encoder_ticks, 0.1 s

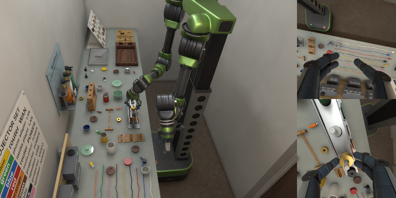R joints -56 6 97 -35 -89 -114, 370 110 165, -5 1 -100, -97 24 5, 33, tips 0 -25 144, 12 25 146, -12 25 146. L joints 60 18 128 -23 -110 -160, 265 617 416, 0 0 -100, -9 100 0, 36, tips 0 27 145, 12 -26 147, -12 -26 147. Torso joints 829. Base. Camera 465 1187 1288, -13 -71 -69, -99 12 7
1410,2112,3157,1655,1034,751,33,0,-25,144,12,25,146,-12,25,146,2727,2254,3505,1783,796,229,36,0,27,145,12,-26,147,-12,-26,147,829,0,0,2048

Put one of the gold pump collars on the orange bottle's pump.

1448,2061,3218,1838,1237,339,33,0,-25,144,12,24,146,-12,25,146,2727,2254,3504,1783,797,229,36,0,27,145,12,-26,147,-12,-26,146,829,0,0,2048
